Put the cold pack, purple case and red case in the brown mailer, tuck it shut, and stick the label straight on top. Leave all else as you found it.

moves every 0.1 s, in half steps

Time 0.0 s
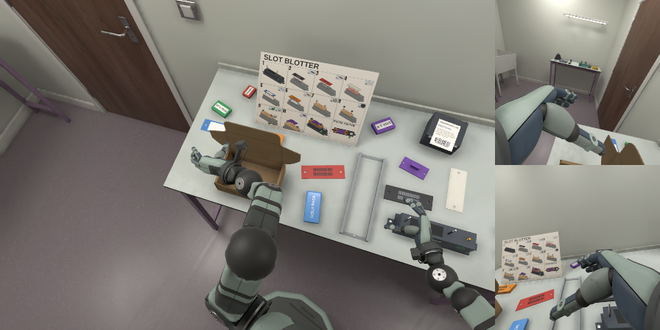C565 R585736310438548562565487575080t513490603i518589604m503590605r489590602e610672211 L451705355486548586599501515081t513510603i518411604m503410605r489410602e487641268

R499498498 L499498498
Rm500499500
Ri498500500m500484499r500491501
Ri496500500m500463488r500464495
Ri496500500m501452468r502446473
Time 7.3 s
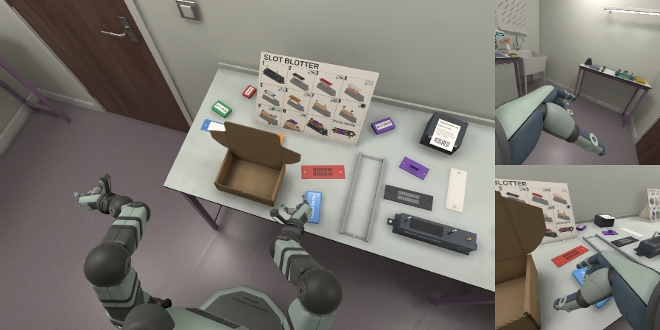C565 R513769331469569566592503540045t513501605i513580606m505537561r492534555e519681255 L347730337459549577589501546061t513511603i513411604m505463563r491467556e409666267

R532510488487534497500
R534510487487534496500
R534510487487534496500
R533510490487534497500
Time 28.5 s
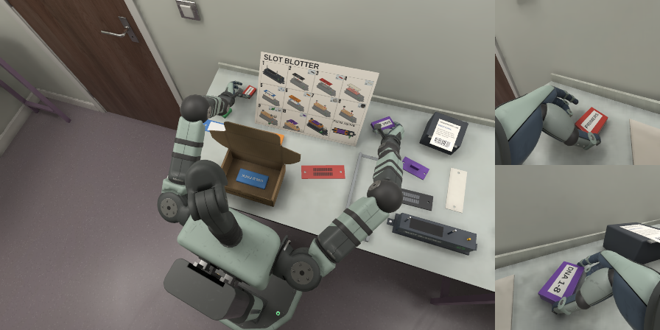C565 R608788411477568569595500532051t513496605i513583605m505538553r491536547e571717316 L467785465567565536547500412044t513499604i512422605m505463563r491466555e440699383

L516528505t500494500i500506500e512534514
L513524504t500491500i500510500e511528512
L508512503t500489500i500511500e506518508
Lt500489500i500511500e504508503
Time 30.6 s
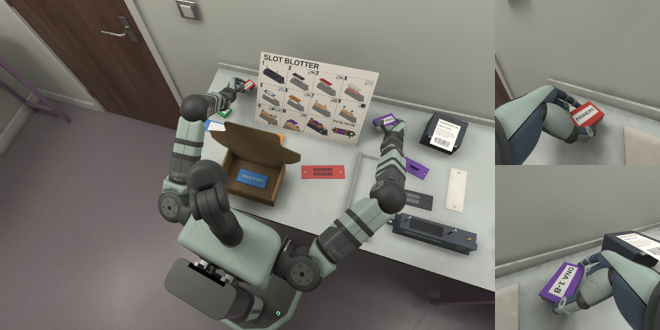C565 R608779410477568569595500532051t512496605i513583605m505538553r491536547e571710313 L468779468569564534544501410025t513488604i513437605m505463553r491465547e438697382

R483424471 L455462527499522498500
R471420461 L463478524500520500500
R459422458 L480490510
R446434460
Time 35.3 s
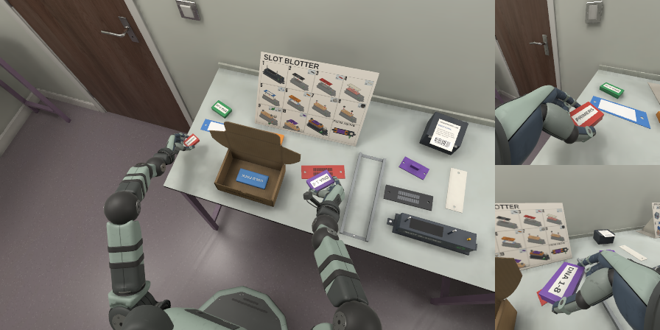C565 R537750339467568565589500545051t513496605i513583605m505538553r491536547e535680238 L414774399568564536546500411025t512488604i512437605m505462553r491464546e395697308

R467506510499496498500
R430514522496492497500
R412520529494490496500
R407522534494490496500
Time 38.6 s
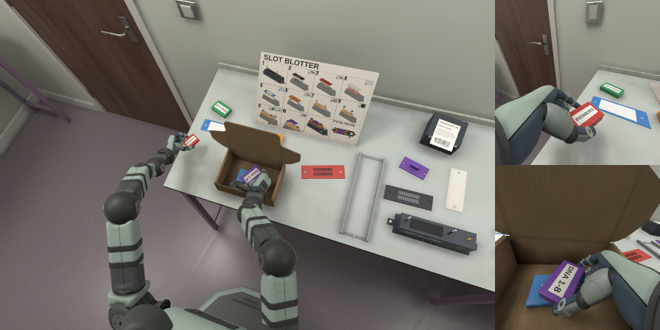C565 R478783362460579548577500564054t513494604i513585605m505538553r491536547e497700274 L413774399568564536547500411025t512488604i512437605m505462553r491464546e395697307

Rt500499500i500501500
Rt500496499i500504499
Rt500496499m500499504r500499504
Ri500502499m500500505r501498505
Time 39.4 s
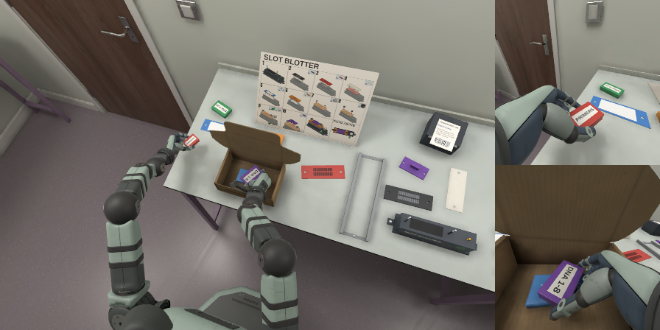C565 R478783362460579547577500564059t512490603i513586605m505537560r492534554e497700274 L413773399568564536547500411025t512488604i512437605m505462553r491464546e396697307

R501440497t500501500i500499500m500500502 L546480458500508500500
R501414497501498497500t500504501i500495500 L564470445500510500500
R503402496504494494500t500507501i500492500 L571468437500512500500
R504396498505488488500t500510501i500492499 L576470437500514500500
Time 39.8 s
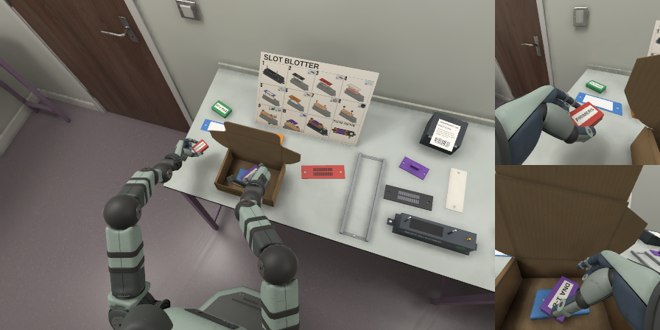C565 R478766362461579548575497566052t512493604i513579607m505537562r492534555e498691268 L426768388570564530540500408025t512488604i512437605m505462553r491464546e401689301

R503396501507484483500t500511501 L577474440500514500500
R502392504508482480500t500512500i500494499 L582480445500512500500
R502392504510480479500t500511500i500493500 L586484449500512500500e550486475
R504392503510480479500t500510499i500490500 L590490456500514500500
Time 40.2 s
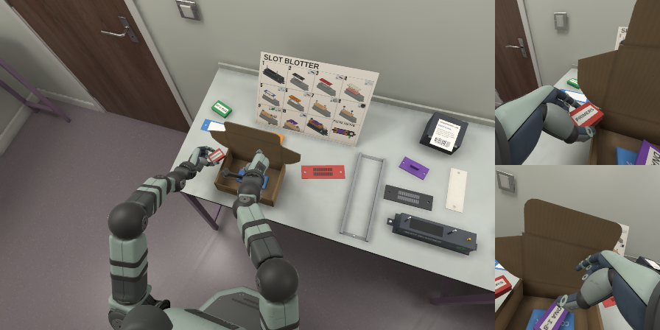C565 R479743362467582547564483575035t512506605i513571605m505537562r492534555e497681259 L444764376573564524531500405025t512488604i512437605m505462553r491464546e410683294

R504392500508482480500t500510500i500489500 L593496462500514500500
R504392503508482480500t500509500i500495500 L593500466500512500500
R505396509510480479500t500507500i500495500 L593502471500512500500
R515412529511478478500t500502500i500495500 L585504472500512500500
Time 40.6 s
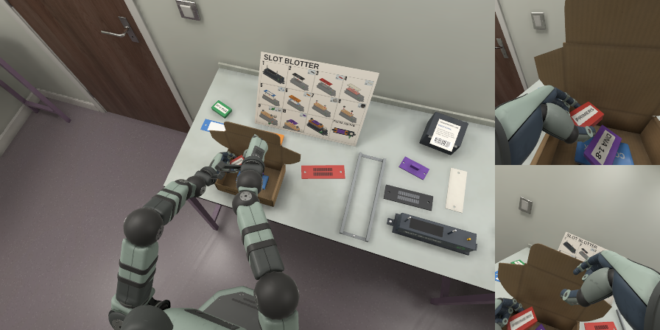C565 R479722363472583548551471581021t512516605i513562605m505537562r492534555e496675252 L462764369574565517523500403025t512488604i512437605m505462553r491464546e420683291

R526434547510478479500t500499500i500499500 L571504477500510500500
R530466554507482483500t500501500i500499500 L541502488
R529488553506488486500t500506499i500495499 L513500495
R515498530504494491500t500501500i499500500 L499498498
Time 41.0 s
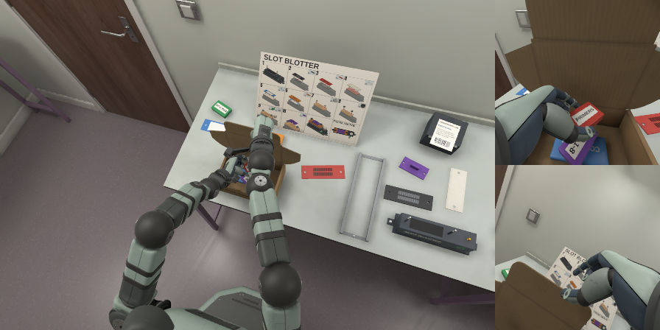C565 R486711375478584549533459585017t513518604i513559605m505537562r492534555e498681259 L474765365575565513517500401025t512488604i512437605m505462553r491464546e424684289

R503498505t500501500i500501500
hold
Ri500501500
hold
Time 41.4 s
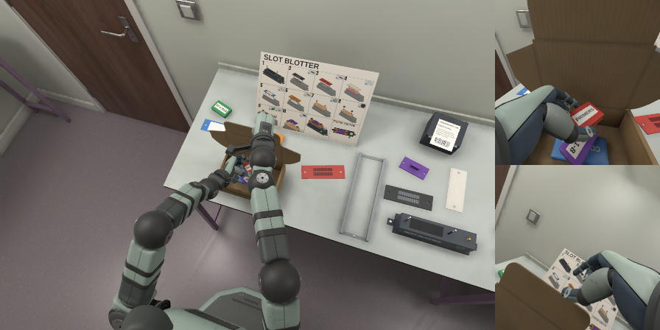C565 R486711376479584550531458585016t512519604i513560605m505537562r492534555e498681259 L474765365575565513517500401025t512488604i512437605m505462553r491464546e424684289

hold
R500500500 L500500500
R500500500 L500500500
hold
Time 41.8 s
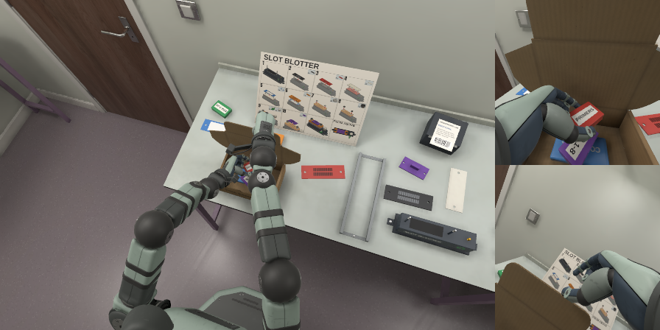C565 R487711377479584550532458585016t512519604i513560605m505537562r492534555e498682260 L474765366575565513517500401025t512488604i512437605m505462553r491464546e424684290

hold
L497520495
L492542493
L490554494e514534527
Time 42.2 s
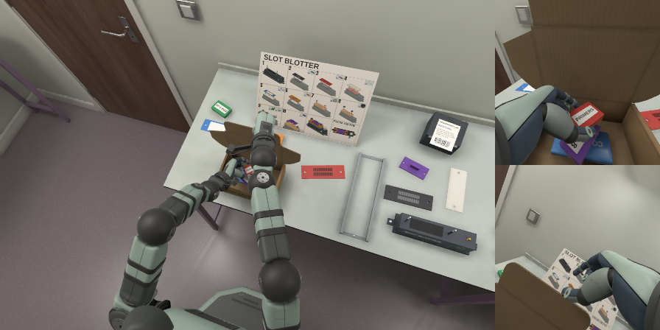C565 R487711377479584550532458585016t512519604i513560605m505537562r492534555e498682260 L473771365575564513517500401025t512488604i512437605m505462553r491464546e425687292

L492552497t500493499i501507499
L496542497t500498500i500502500
L498530496t500501500i500499500
L500514496
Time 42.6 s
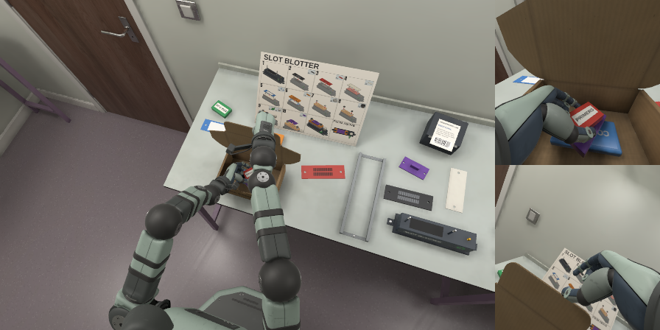C565 R487711377479584550531458585016t512519604i513560605m505537562r492534555e498682260 L472780365575565513517500401027t512489605i512436605m505462553r491464546e427693296

L500502496t500501500i500499500
Lt500501500
Lt500503500i500497500
Lt500506500i500493500m500501503r500501503
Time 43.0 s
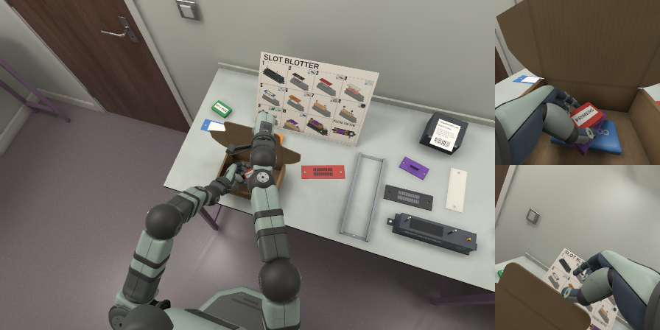C565 R487711377479584550532458585016t512519604i513560605m505537562r492534555e498682260 L472780365575565513517500401029t512490605i512435605m505462553r491464546e427693296

Lt501506500i501492500m500501506r500501504
Lt501504500m500501507r500501504
L501496497m500501506r500501505
Lm500500504r500501505
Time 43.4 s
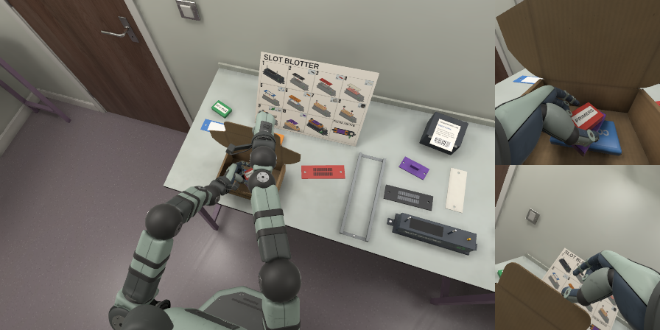C565 R487711377479584550532458585016t512519604i513560605m505537562r492534555e498682260 L472780365575565513517500401037t513495605i513427605m505464560r492466552e427693296

Li500499500m500500503
hold
Lr500500501
L498484496
L498460496t500499500
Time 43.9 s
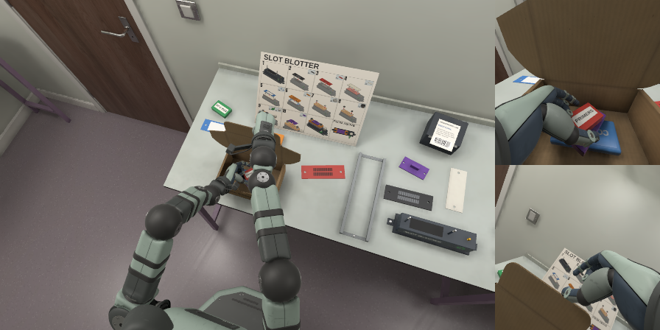C565 R487711377479584550532458585016t512519604i513560605m505537562r492534555e498682260 L472779365575565513517500401038t513496605i513426605m505464562r492466555e427692296

L488448499501506502500t500497500i500504500
L471450504501516506500t500493500i500507500
L454464508500524509500t500491500i500510500
L446482509501528511500t500489500i500511500
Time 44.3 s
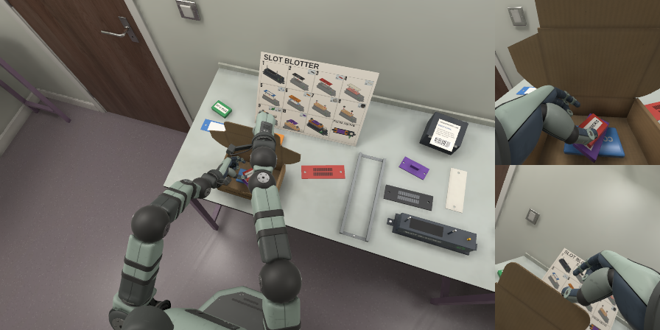C565 R487711377479584550532458585016t512519604i513560605m505537562r492534555e498682260 L467769365573568505507500400030t513490605i513433605m505463562r492466555e419686294

L446492509502530513500t500490500i500511500
L448494508501530511500t500491500i500505500
L447492507501530511500t500497500i500504500
L446492505502530513500t500497500
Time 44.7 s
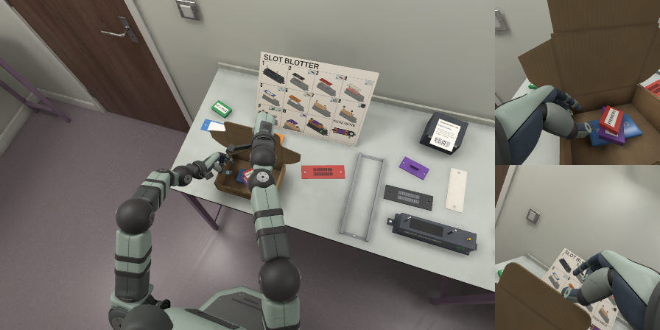C565 R487711377479584550531458585016t512519604i513560605m505537562r492534555e498682260 L454768367566574490484501401015t513480605i513441605m505464562r492466555e409688299

L451494505503526510500t500498499i500504499
L456496507502524508500t500491498i501510498m500500498r500500499
L471496504501518506500t499500500i499500500m500500501r500500501
L488496499500508504500t500496499i500503499m500500499r500500499
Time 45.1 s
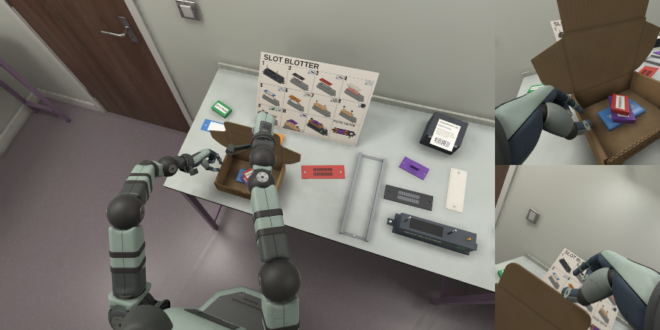C565 R486711377479584550531458585016t512519604i513560605m505537562r492534555e498682260 L445768369559578479466500406007t513475604i513448604m505464561r492466555e402690303

Lt499503501i499495501m500500501r500500501
Lt500502501
hold
hold
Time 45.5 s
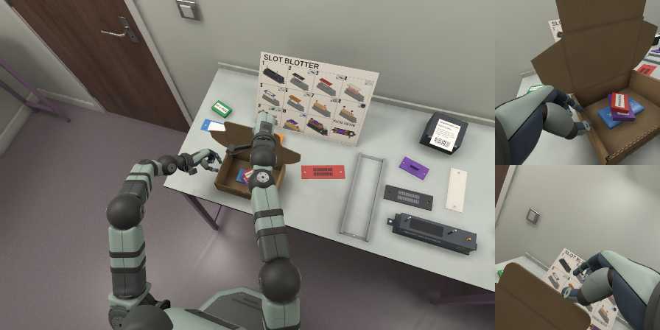C565 R487711377479584550532458585016t512519604i513560605m505537562r492534555e498682260 L444767369558579479466500406012t512478605i513444605m505463562r492466556e402690303

R497518495 L504506498
R495534494500498500500 L505514497500498500500
R495538496 L505518497
R498532496t500502500i500499500 L503518496
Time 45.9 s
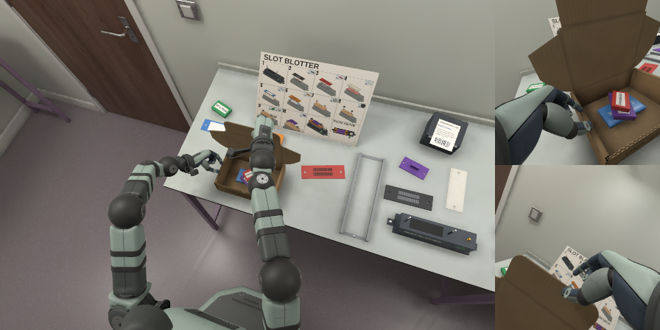C565 R486717377478584549531458585016t512519604i513560605m505537562r492534555e499682260 L445770369558579479466500406012t513478605i512444605m505463562r492466556e402692304

R498530496i500498500 L501518497
R496526497t501505499i501495499 L500522496
R500516500t500501500i500499500 L504522495
Rt500503500i500497500 Lt494500499
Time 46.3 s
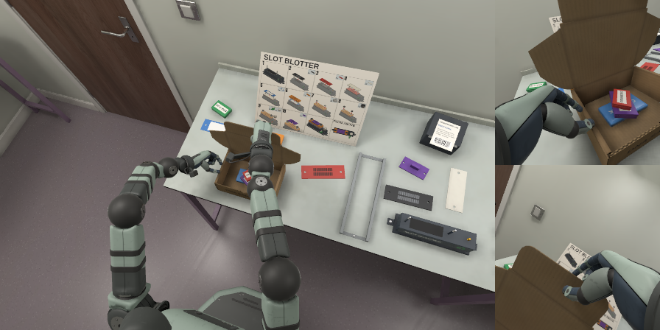C565 R484722376478584550531457585011t513523604i513556605m505537562r492534555e499683261 L444771369558579480467501406012t518478605i513444605m505463562r492466556e402693305

R505502502t500503501i500498501
Ri500496500 Lt492500499
Rt500504500i500495500 Lt493499500
R502500499t500506500i500495500 Lt495494499i500504499m500500499r500500499
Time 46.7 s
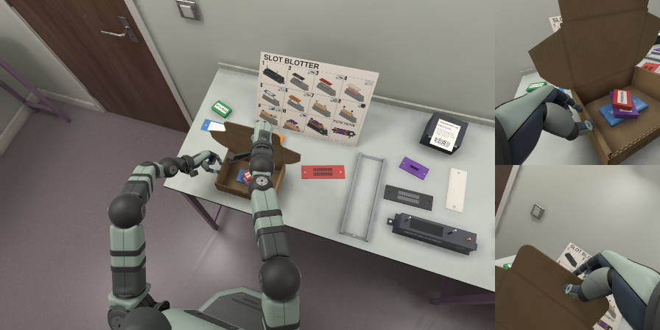C565 R485722377478584550531458585007t513525605i513554605m505537562r492534555e499683262 L444771369559579480467501406013t517479604i513445605m505463562r492466556e402693305

Ri500495500 Lt496489498i501509498m500500497r500500497
Rt500505500i501495500 Lt497484496i502514496
Rt500505500i501494500 Lm500500497
Rt500505500i501495500 Lt495505502i499491502m500500502r500500502
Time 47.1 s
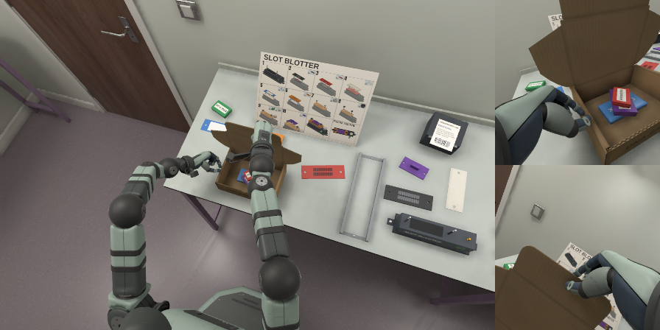C565 R485722377478584550531458585000t513531605i514548606m505537562r492534555e499683262 L444772369558579479466500406000t518469602i514456602m505463559r492466553e402694305

Rt499505500i500494500 Lt493511503m500500502
Rt500505498i500494498 Lt492515504m500500503
Rt501512495i502487494m500500498r500500498 Lt490516503i498488503
Rt503520490i504481490m500500497 Lt490517503i498488503
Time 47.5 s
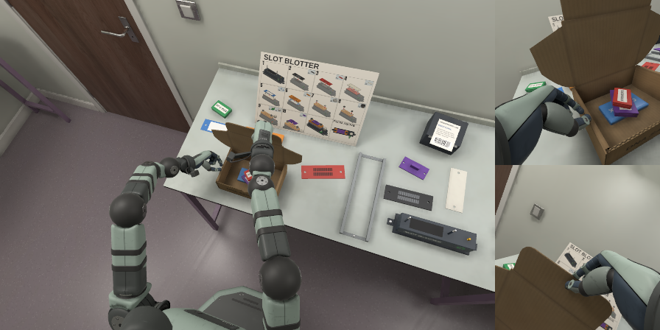C565 R485722377478584550531458585000t513532605i514544606m505537562r492534555e499683261 L445772369559579480467501406001t517470603i514449604m506463562r492466555e402693305

Rt503522490r500500497 Lt489518503i498488503
R501500497503500501500t502521491i503482492m500500497 Lt488518502i498488502
R499502489513500498500m500500497r500500498 Lt488518502i499489502
R494506480523500493500t502519492i504480491r500500498 Lt487518501i499490501
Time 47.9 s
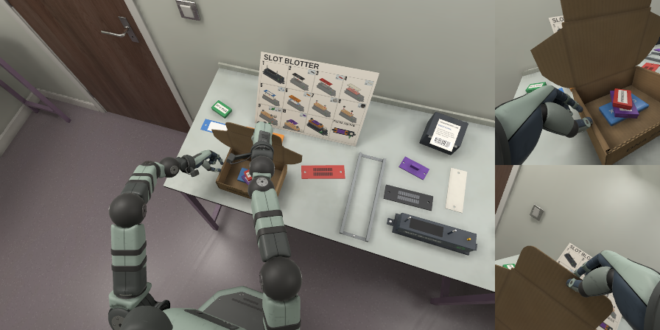C565 R485723376479582553530454584000t513535604i514546606m505537558r492534552e499682260 L445772369559578480467501406008t516474604i513443605m506463562r492466555e402693305

R492508475530500489500i503479490m500500497r500500498 Lt487518501
R491512473534500487500 Lt486518500
R491516473536502486500m500500498r500500498 Lt486519500
R494518474537502485500m500500498r500500498 Li500499500
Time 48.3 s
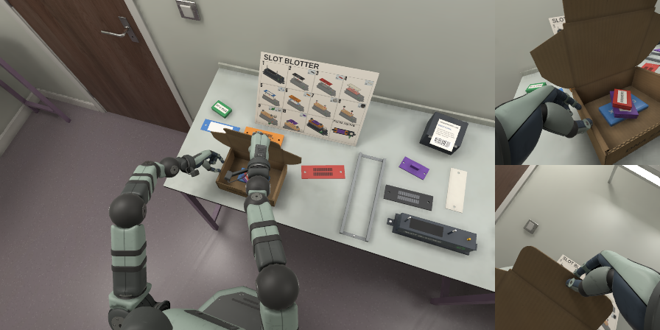C565 R483723371486568572526432569000t514535604i514545606m505537555r492534550e496679257 L445771369559578480467501406012t515475604i512437606m506463562r492466555e402693305

R493522477536500486500e495514512 Lt485519499i499501500
R494526479534500487500e506520521 Lt485520499i500503500
R494530480529500490500t500518492m500501498r500501499e504524525 Li500504500
R496532484525500492500t500513495i502483493m500501499 Li501505500
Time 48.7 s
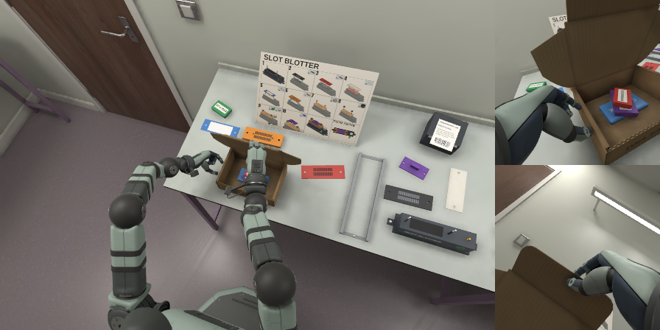C565 R481726366492549587518415549000t514536604i514546606m505537554r492534548e496681259 L444772369558579480467501406026t504489604i512438606m506463562r492466555e402694305

R498532487517500494500t500504498i500494498m500500501r500501500 Lt504495501i500506500
R500532491509500495500t500499500i499500500m500499501r500499501 Lt511486501i500507499
R498534492504500498500t500498500 Lt511485501i500508499
R497534490498500501500t500497501i500499499 Li500508498
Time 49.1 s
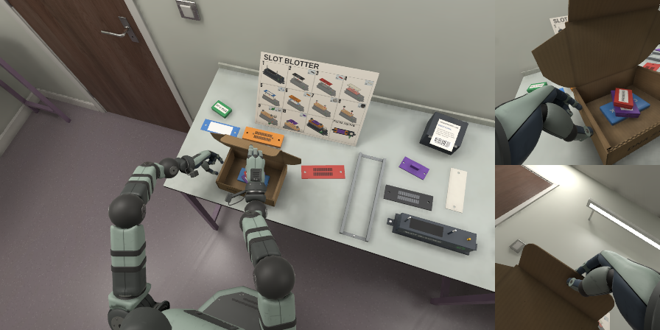C565 R480730364493540591515410541000t514537603i514550607m505537554r492535548e496685263 L444772369559579481467502406021t508485605i513439606m506463562r492466555e402694305

R499536489493500504500t500497501i501498499 Li500509498
R501536493487500505500t500496500i501498498 Lt503497499
R499536494479500506500t499492500i500500498m500500502r500500502
R499532494473500509500t499489500i499503497m500498503r500500504 Lt501499500i500502500
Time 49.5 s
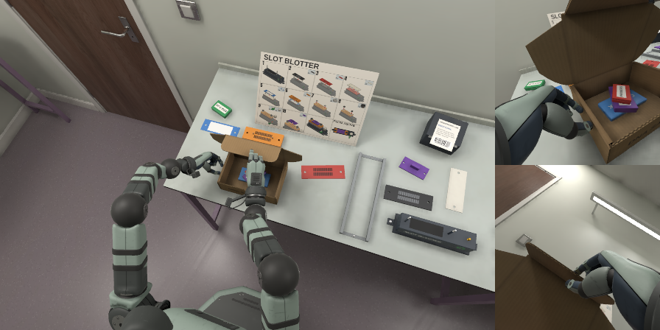C565 R479737362492548587518414548001t514532604i514555606m505537554r492534549e498685263 L445774369558579480467500406010t513478604i513447604m506463562r492466555e402694305

R499528494471500510500t499487500i499506497m500500505r500500505
R500526496471500510500t499489500i499507497m500500505r500500504 Li499500500
R502522499470500511500m500501505r500500503
R503520501470500511500i500501499 Li500499500
